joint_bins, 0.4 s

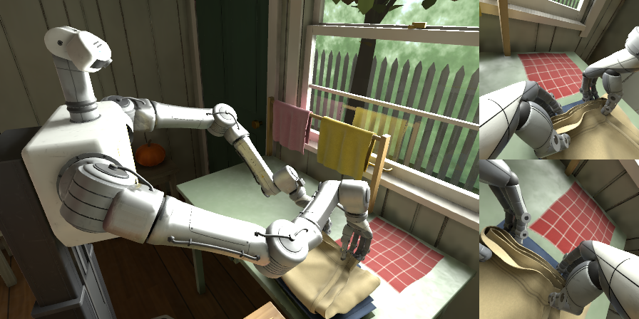R joints 58 22 -51 59 46 -85 24, 741 -174 875, -43 -27 -86, 85 18 -49, 24, tips 15 30 134, 25 71 135, 6 71 135, -11 72 131. L joints 74 31 -110 75 27 -4 143, 707 -58 879, -23 -73 -64, -95 4 29, 28, tips 15 -29 134, 25 -74 135, 6 -73 135, -11 -73 131. Torso joints 798. Base. Camera 218 -732 1598, 25 85 -46, 96 -29 -2

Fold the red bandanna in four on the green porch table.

128 128 129 128 120 143 131 80 128 126 128 128 130 128 128 131 128 128 132 128 121 128 140 121 116 122 118 93 128 130 128 128 125 128 128 125 128 128 126 128 128 128 128 128
